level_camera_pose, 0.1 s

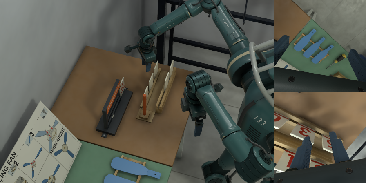R 21 1621 1374, 0 100 1, -39 -1 92, 34. L 174 1321 879, 0 100 0, 20 0 -98, 110. Base. Camera 2571, -1 80 60, 100 1 0
R505905593500600501461499592034 L544830470500600500520500402110 B500500500

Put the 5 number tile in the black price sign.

R511905596500600501428500570034
